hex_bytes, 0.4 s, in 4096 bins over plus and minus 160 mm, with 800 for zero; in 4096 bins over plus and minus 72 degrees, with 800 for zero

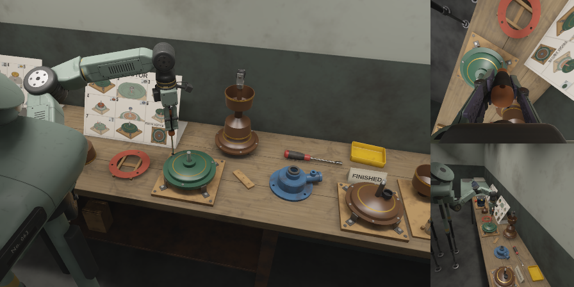R -153 708 945, 0 100 0, -30 0 95, 31. Base. Camera 934, 0 65 76, 100 -1 0

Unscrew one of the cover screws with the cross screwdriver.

81180C7FF7FC7FA2AED28800800800
